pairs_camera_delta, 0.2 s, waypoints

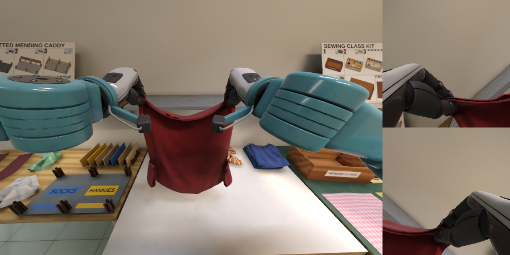R 106 -77 354, -1 22 98, -1 -98 22, 0, tips 16 41 125, 21 52 126, 4 48 124. L -141 -76 352, -2 22 98, 1 98 -22, 0, tips 18 -44 125, 22 -53 126, 4 -44 123. Base. Head 0 28. Camera 1367, 0 -89 -46

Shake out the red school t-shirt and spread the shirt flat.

R: position x=+0 y=+0 z=-2 rotation rx=+0.1 ry=+0.0 rz=+0.0 thumb thumb_x=+2 thumb_y=+35 thumb_z=-18 index index_x=-3 index_y=-23 index_z=-12 middle middle_x=+1 middle_y=-9 middle_z=-5 | L: position x=+0 y=+0 z=-2 rotation rx=+0.1 ry=+0.0 rz=+0.0 thumb thumb_x=+1 thumb_y=-30 thumb_z=-16 index index_x=-3 index_y=+23 index_z=-11 middle middle_x=+0 middle_y=+8 middle_z=-4 | base forward=-21 left=+0 turn_left=+0.2
